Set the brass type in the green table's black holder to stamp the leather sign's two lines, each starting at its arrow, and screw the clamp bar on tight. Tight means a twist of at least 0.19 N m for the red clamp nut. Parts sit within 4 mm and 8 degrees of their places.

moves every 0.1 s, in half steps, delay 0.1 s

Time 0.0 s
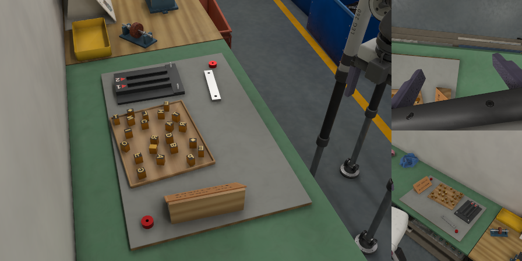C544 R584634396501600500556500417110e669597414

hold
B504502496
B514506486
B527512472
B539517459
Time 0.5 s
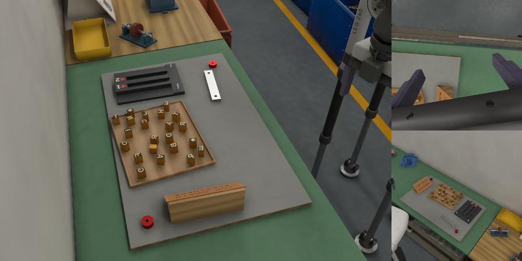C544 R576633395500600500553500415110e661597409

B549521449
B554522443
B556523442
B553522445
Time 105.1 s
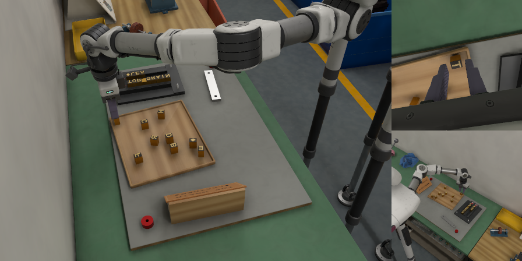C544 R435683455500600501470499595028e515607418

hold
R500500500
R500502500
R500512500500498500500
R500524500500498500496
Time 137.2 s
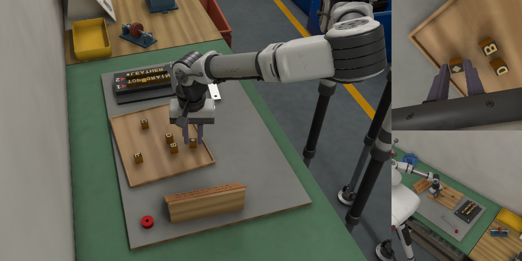C544 R491689431500600500400500503024e562593389

R500500500500500500476
hold
hold
hold
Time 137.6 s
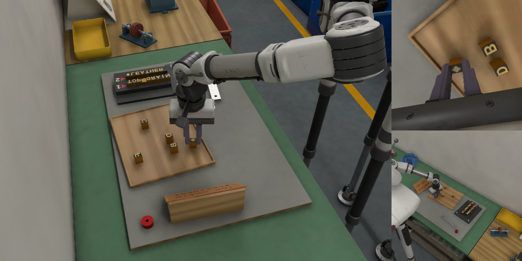C544 R491689431500600500400500503018e562593389

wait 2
R500494500
R500484500
R499466502
R501452504500502500500e516498496
R499454512501508498500e511518491
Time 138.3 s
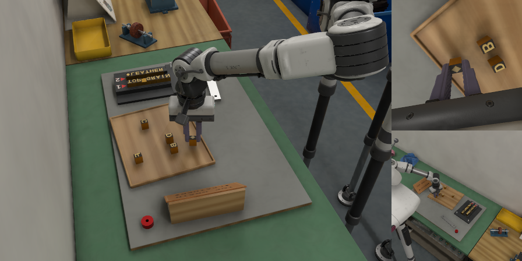C544 R491684431500600500400500503018e564592389

R494468527501518498500
R484482556500530500500
R478494583500542500500
R472500604500550500500
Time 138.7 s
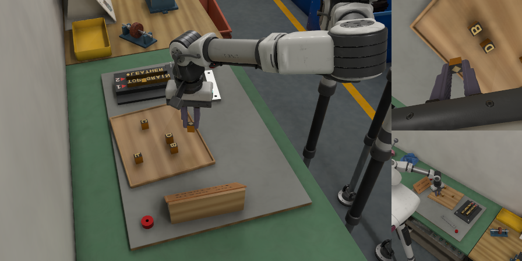C544 R489678440500600500402500520018e557593390

R469500616500552500500
R467500622500552500500
R469500622502552501500
R469500622502552501500
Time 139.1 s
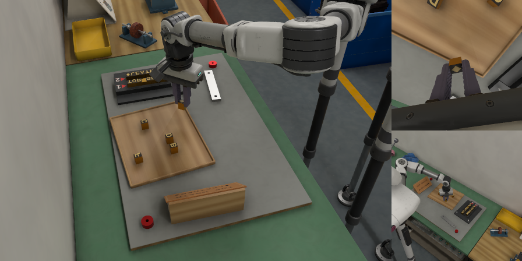C544 R482678465501600500417501556018e536596401

R469498622501552502500
R469498622499552502500
R468500620500552500500
R470504612502552501500e428528584
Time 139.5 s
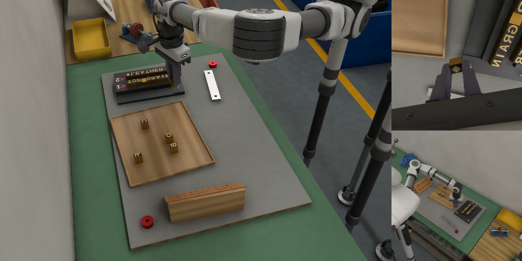C544 R475678491500600499444501583018e517599418

R473506601502548501500
R481506574501538502500
R489508547499526502500
R494506521500514500500
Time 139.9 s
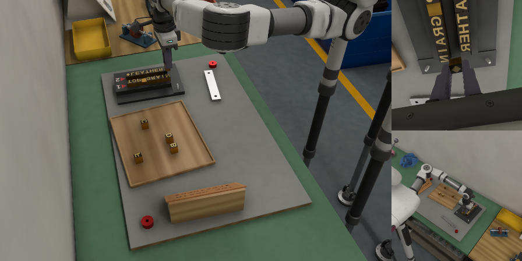C544 R470679510500600500474500596018e508603431

R498502508
hold
hold
hold
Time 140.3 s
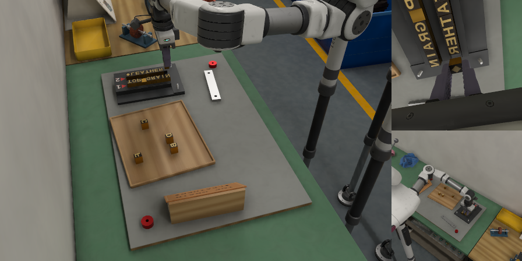C544 R470680512500600500477500597018e507603432

R498514499
R498526499
R500530500
R498526499
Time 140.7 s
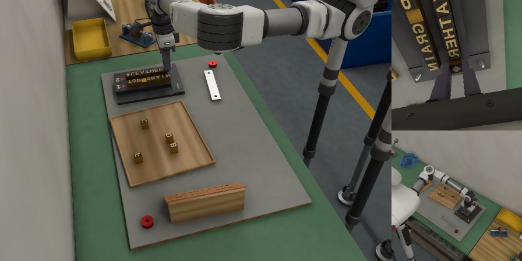C544 R470684512501600500477500597018e507606432

R496520499
R496514499
R498508499
hold
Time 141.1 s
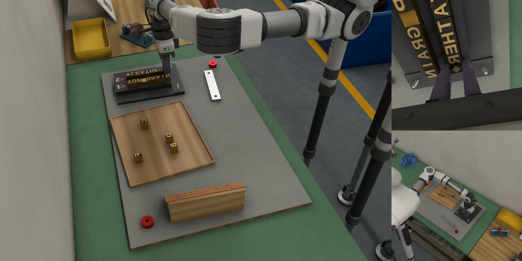C544 R469687511500600500477500597018e506607432

hold
R500502500500500500510
R500502500500500500507
hold
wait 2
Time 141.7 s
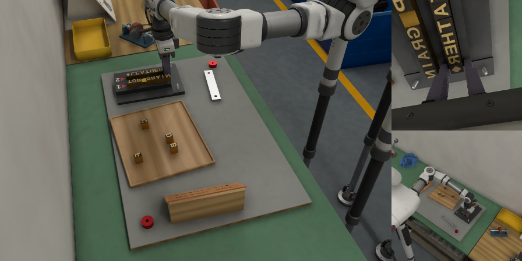C544 R469688511500600500477500597028e506607432

hold
R500496500
R500492500
R501482498500502500500
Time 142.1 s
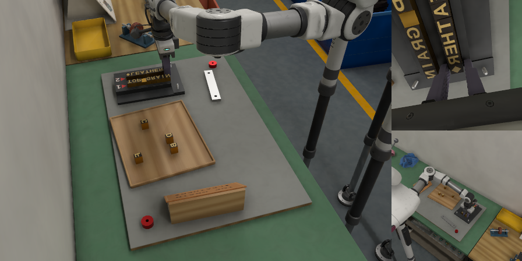C544 R469687511500600500477500597025e507607432

R502472499500504500500
R513470491500518500513
R526480480499540502500
R550490464499566502500
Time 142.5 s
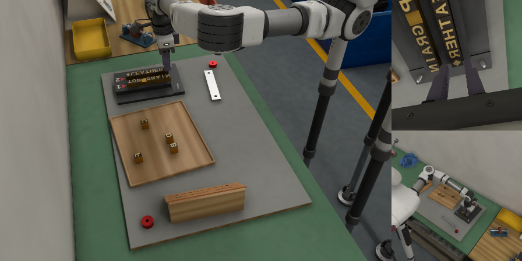C544 R471682510500600500487500599025e509604429

R573498448500590500500
R591502436500606500500
R601504431498612499500
R599510430498610499500
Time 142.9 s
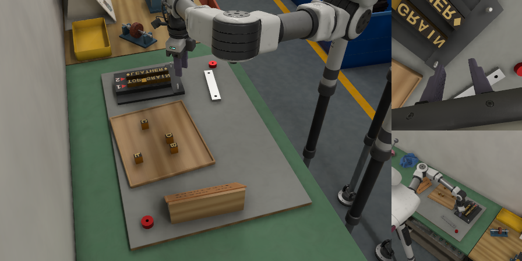C544 R487681499499600500553500585038e520603414

R591518435498608499500
R575524447500594500500
R554524463501572498500
R531518480499544498500
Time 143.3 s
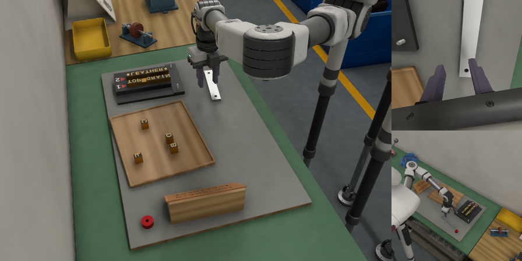C544 R505685486499600500596501527038e532604402

R513510491498520499500
R502504499500506500500
R500500500
hold
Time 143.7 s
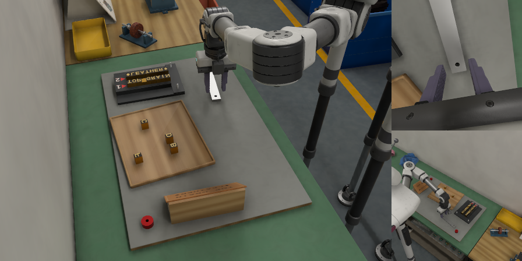C544 R508687485500600500599500513038e533604401

hold
R500516500
R498532499500498500497
R498536499
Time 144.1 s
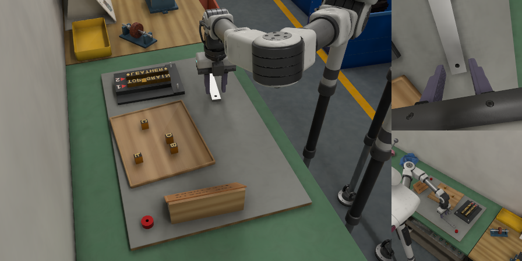C544 R508690485500600500599500514038e532606401

R500528500
R500514500
R500504500
R500502500500500500465
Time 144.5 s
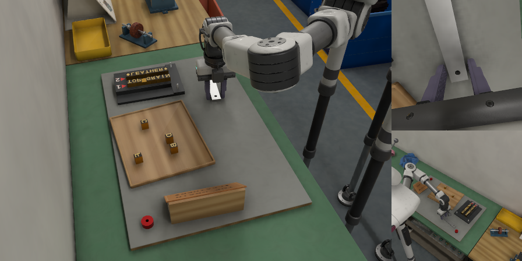C544 R508694484500600500599500514035e531608401

hold
hold
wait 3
R498494499
R498482499
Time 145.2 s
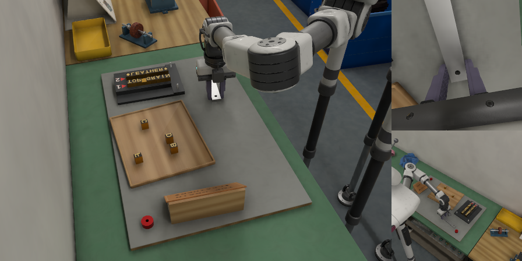C544 R508693484500600500599500514028e531608401

R499462502
R499446502e512478495
R491442504500498500500
R475452507
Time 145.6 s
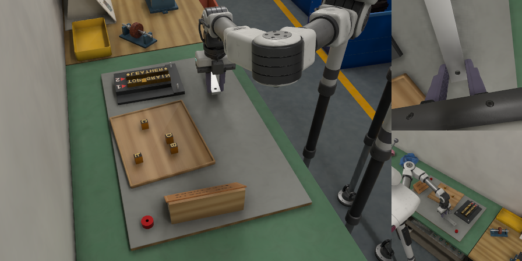C544 R507684485500600500599500514028e533603401

R447470518502496501500
R421488528502494501500
R405500533502492501500
R403504533502492501500
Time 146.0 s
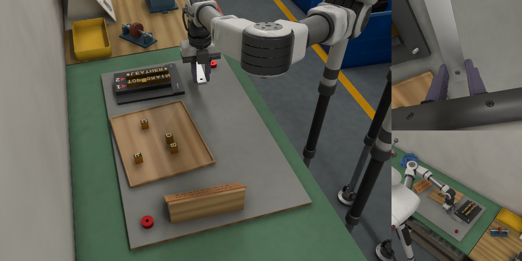C544 R492680490501600500598500519028e525603408

R420506527501494502500
R440508520501496502500
R468504512
R488500505
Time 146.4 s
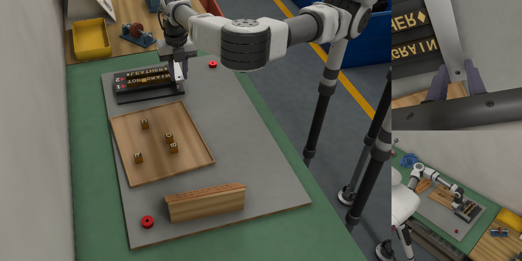C544 R479682494500600500598500522028e518605415

hold
R500498500
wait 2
R502508501
R502516501
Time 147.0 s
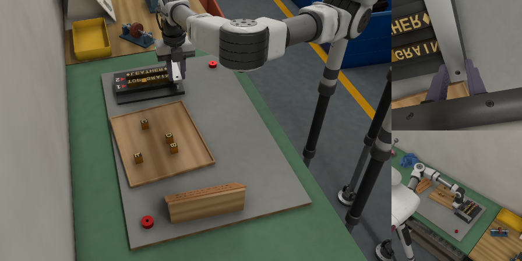C544 R478683494500600500598500522028e518606415

R500516500
R498512499
R498510499
R500510500
